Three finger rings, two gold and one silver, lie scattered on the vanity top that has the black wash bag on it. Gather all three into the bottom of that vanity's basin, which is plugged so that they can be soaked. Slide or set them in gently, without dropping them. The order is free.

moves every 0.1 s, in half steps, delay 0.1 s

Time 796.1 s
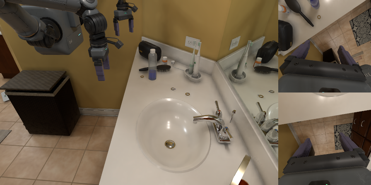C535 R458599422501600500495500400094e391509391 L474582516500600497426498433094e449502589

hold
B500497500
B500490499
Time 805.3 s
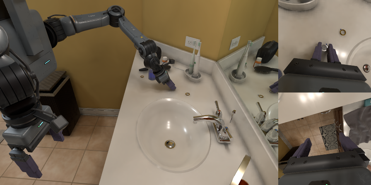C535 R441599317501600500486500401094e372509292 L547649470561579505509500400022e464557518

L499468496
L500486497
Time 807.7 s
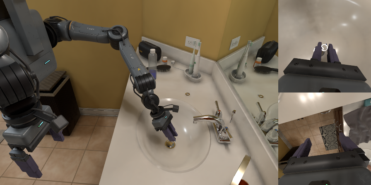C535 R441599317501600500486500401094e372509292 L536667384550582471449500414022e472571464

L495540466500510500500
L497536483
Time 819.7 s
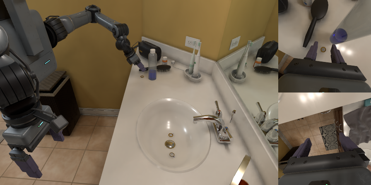C535 R441599317501600500486500401094e372509292 L502639510554583515527500404044e421561557

L501542507
L501546507
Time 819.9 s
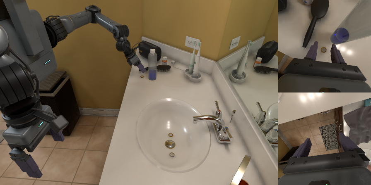C535 R441599317501600500486500401094e372509292 L502642510554583515527500404044e421562557

L500540506
L499534504
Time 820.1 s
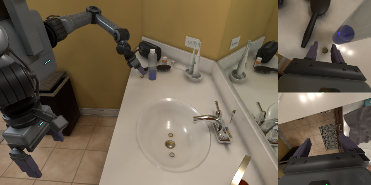C535 R441599317501600500486500401094e372509292 L502647511554583515527500404044e421563557

L500526503
L500514500
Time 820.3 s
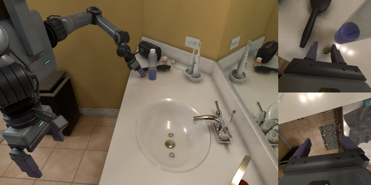C535 R441599317501600500486500401094e372509292 L502651512554583515527500404044e421563556

hold
hold
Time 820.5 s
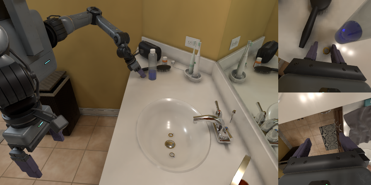C535 R441599317501600500486500401094e372509292 L502652512554583515527500404044e421564556

L500502500500500500460
L500502500500500500460
L500502500500500500460
hold
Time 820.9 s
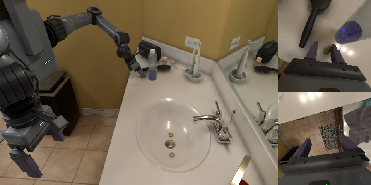C535 R441599317501600500486500401094e372509292 L502652512554583515527500404044e421564556

hold
L501502499500500500471
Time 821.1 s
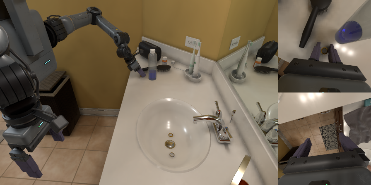C535 R441599317501600500486500401094e372509292 L502652512554583515527500404023e421564556

hold
hold
L500500500
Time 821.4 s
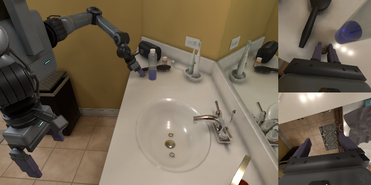C535 R441599317501600500486500401094e372509292 L502652512554583515527500404022e422564556

L500482500
L501464499
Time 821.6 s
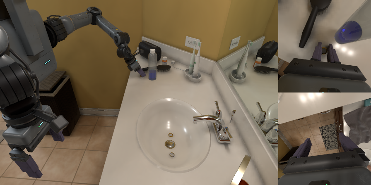C535 R441599317501600500486500401094e372509292 L502651512554583515527500404022e421564556

L500458500
L500462500
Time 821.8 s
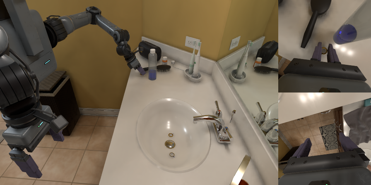C535 R441599317501600500486500401094e372509292 L502647511554583515527500404022e421563557

L500476500
hold
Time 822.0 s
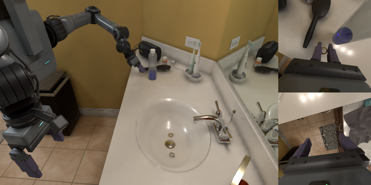C535 R441599317501600500486500401094e372509292 L502643511554583515527500404022e420563557

hold
hold
L496500470500502500500
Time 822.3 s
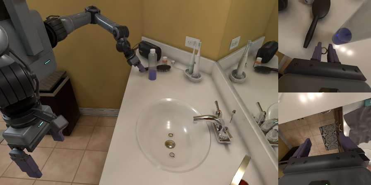C535 R441599317501600500486500401094e372509292 L502642512554583515527500404022e420563557

L492500441500506500500
L488500416500510500500
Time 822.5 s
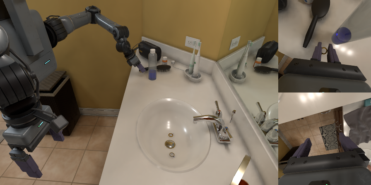C535 R441599317501600500486500401094e372509292 L501642509554583515526500404022e421562556

L486500402500512500500
L491500394500512500500e593472440
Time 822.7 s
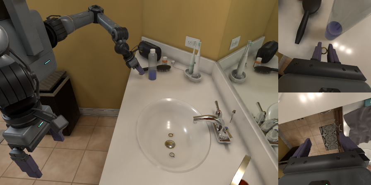C535 R441599317501600500486500401094e372509292 L500642500555583513523500403022e428561553

L503500394500512500500
L514500397500514500500
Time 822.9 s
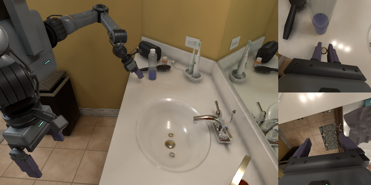C535 R441599317501600500486500401094e372509292 L499642488556583510518500402022e438558547

L524502398500514500500
L537500400500516500500
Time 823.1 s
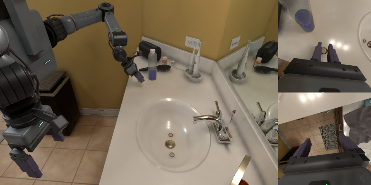C535 R441599317501600500486500401094e372509292 L501642477556582507513500401022e448556539

L549498404500518500500e553490429
L556498412500518500500e543494435
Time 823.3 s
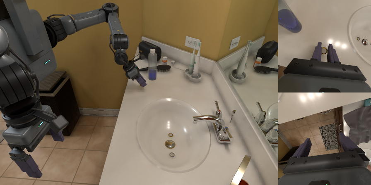C535 R441599317501600500486500401094e372509292 L504643465556582504507500400022e456555530

L562500414499518499500e538500438
L563508416499518499500e533506440
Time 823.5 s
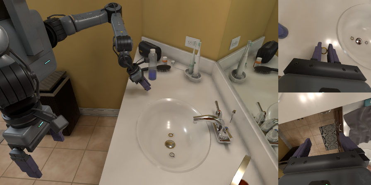C535 R441599317501600500486500401094e372509292 L511642455556583501500501400022e461554522

L563514419500518500500e530508437
L562522417499518499500
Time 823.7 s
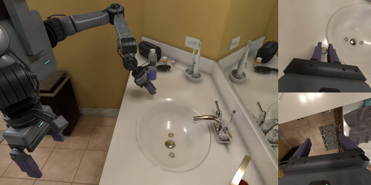C535 R441599317501600500486500401094e372509292 L518643446557582497493501400022e465555515

L559532420499518499500
L555542421499518499500
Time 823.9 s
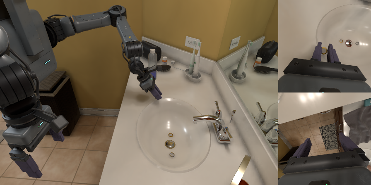C535 R441599317501600500486500401094e372509292 L525646437556582493487500401022e468557507

L550550423499520499500
L546558427500520500500
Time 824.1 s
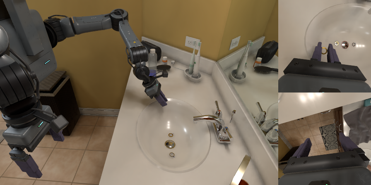C535 R441599317501600500486500401094e372509292 L531650428556582489480500402022e471560500

L545564431500520500500
L542568434499520499500
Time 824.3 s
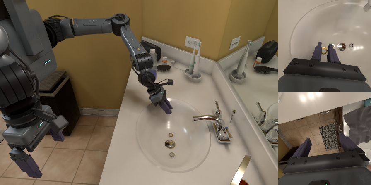C535 R441599317501600500486500401094e372509292 L536656419554583484472500404022e473565492

L539566437499518499500
L532556449500516497500
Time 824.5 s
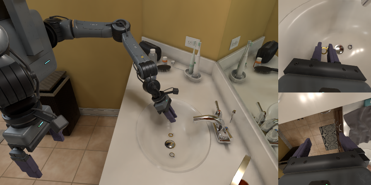C535 R441599317501600500486500401094e372509292 L541664411553582480465500406022e473570483

L523546464500512497500
L514544480500506500500
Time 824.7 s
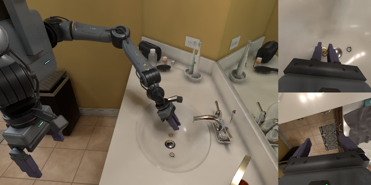C535 R441599317501600500486500401094e372509292 L545670405552582477459500409022e473575476

L510542490500502500500
L506538494
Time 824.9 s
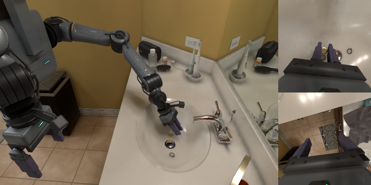C535 R441599317501600500486500401094e372509292 L546675402551582475457500410022e472579471

L503534497500500500511
L501520501
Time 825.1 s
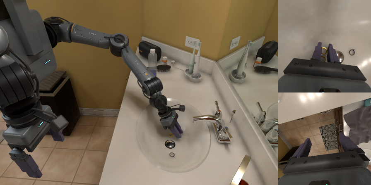C535 R441599317501600500486500401094e372509292 L547679401552582475456500410022e471583469

L500506500
hold
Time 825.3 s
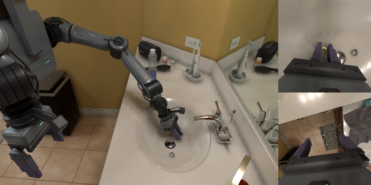C535 R441599317501600500486500401094e372509292 L547682401551582475457500410022e470585467

hold
hold
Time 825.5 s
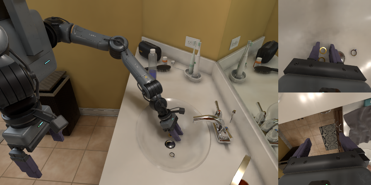C535 R441599317501600500486500401094e372509292 L547682400551582475456500410033e470585467

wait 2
L503478506
L500454506e511460517
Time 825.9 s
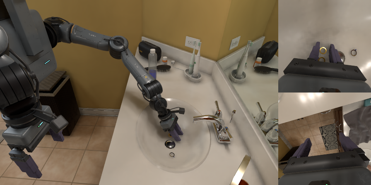C535 R441599317501600500486500401094e372509292 L547682401551582475456500410033e470585467

L497440503
L491438506500500500540
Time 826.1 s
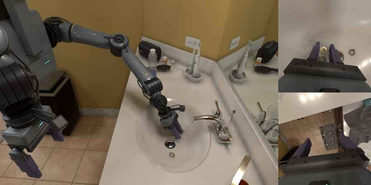C535 R441599317501600500486500401094e372509292 L547677401552582475457500410033e471581469

L480428508500500500540
L472420514500500500540
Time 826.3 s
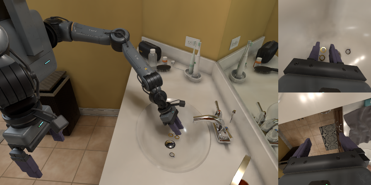C535 R441599317501600500486500401094e372509292 L546670402552582475457500410033e473575473

L466414517500500500540
L463410519501500501540
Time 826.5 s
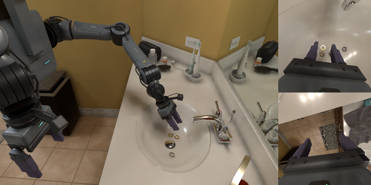C535 R441599317501600500486500401094e371509292 L543661403552582475457500410050e473569478

L462408518501500501529
L463412517e491442542
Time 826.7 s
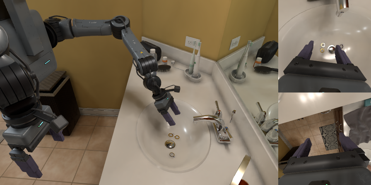C535 R441599317501600500486500401094e371509292 L539651405552582475457500410073e473562484

L469428514e491450531
L477448511e493464521
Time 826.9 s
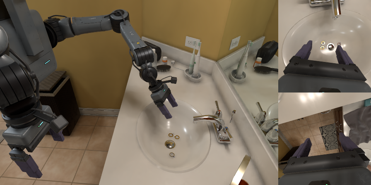C535 R441599317501600500486500401094e372509292 L535641407552582475457501410087e473556489

L489474506
L497492500
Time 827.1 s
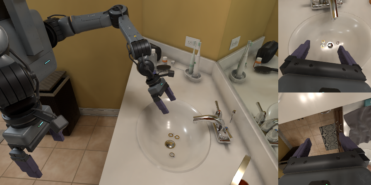C535 R441599317501600500486500401094e372509292 L532635409552582475457500410094e472552491

hold
L500500500
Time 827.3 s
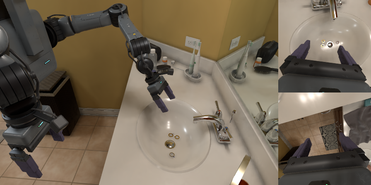C535 R441599317501600500486500401094e372509291 L532634409552582476457500410094e472551492

hold
hold
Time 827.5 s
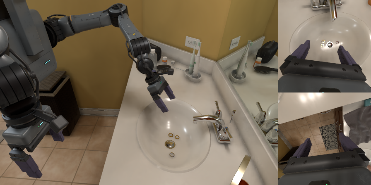C535 R441599317501600500486500401094e372509292 L532634409552582476457500410094e472551492

hold
hold
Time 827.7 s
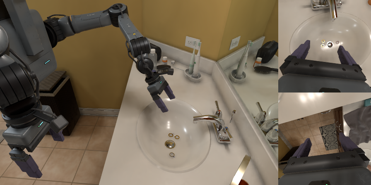C535 R441599317501600500486500401094e372509292 L532634409552582476457500410094e472551492

hold
hold
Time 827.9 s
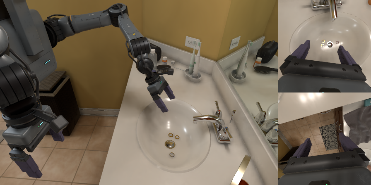C535 R441599317501600500486500401094e372509292 L532634409552582476457500410094e472551492

hold
hold
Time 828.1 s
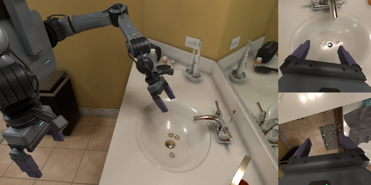C535 R441599317501600500486500401094e372509292 L532634409552582476457500410094e472551492

done
